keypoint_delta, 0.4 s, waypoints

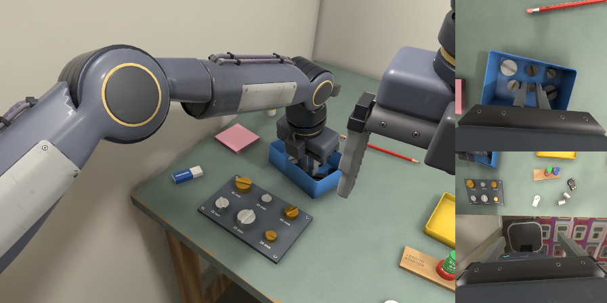R 153 224 182, 0 100 0, 84 0 -55, 110. L 157 499 524, 18 97 16, 68 0 -74, 18. Camera 519, -1 66 75, 100 2 0

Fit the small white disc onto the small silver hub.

R500500500500500500500500500 L492454498491501503520501483
